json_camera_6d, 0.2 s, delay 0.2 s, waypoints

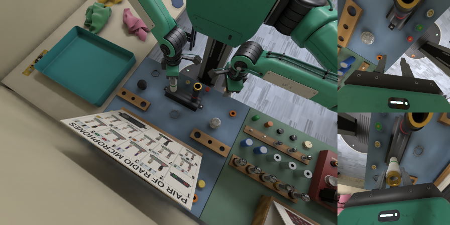R 20 -159 686, 3 34 94, -6 94 -34, 39. L 247 -100 660, 4 34 94, 4 -94 33, 40. Base. Camera 745, -4 -33 -94
{"right": {"position": [0.020, -0.159, 0.686], "rotation": [0.998, 0.047, -0.047, -0.060, 0.940, -0.337], "gripper": 0.039}, "left": {"position": [0.247, -0.100, 0.660], "rotation": [-0.999, -0.021, 0.049, 0.036, -0.942, 0.334], "gripper": 0.040}, "base": [0.000, 0.000, 0.000]}

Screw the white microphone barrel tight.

{"right": {"position": [0.019, -0.158, 0.685], "rotation": [0.891, 0.416, -0.180, -0.452, 0.843, -0.290], "gripper": 0.053}, "left": {"position": [0.247, -0.100, 0.660], "rotation": [-0.998, -0.032, 0.055, 0.049, -0.941, 0.334], "gripper": 0.040}, "base": [0.000, 0.000, 0.000]}
